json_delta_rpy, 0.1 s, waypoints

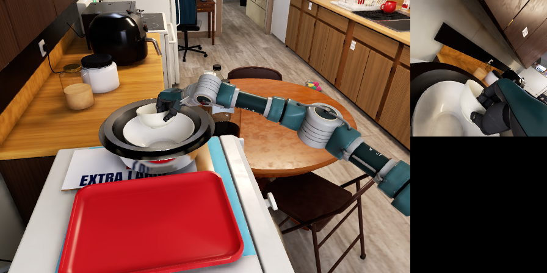R 649 -702 1151, 26 -28 -92, 63 -68 38, 0, tips 17 40 123, 21 56 125, 4 51 125, -12 51 120, -27 59 109. Camera 643 239 1677, -11 -83 -55, -99 14 -1

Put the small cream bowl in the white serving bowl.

{"arm": {"position": {"x": 1.7, "y": -0.7, "z": -39.4}, "rotation": {"roll": 0.2, "pitch": 0.4, "yaw": 0.0}, "thumb": {"thumb_x": -3.0, "thumb_y": 30.0, "thumb_z": -15.0}, "index": {"index_x": -1.8, "index_y": -21.2, "index_z": -9.8}, "middle": {"middle_x": 0.3, "middle_y": -9.3, "middle_z": -5.1}, "ring": {"ring_x": 0.0, "ring_y": -3.0, "ring_z": -1.0}, "little": {"little_x": 0.1, "little_y": -0.6, "little_z": -0.3}}}
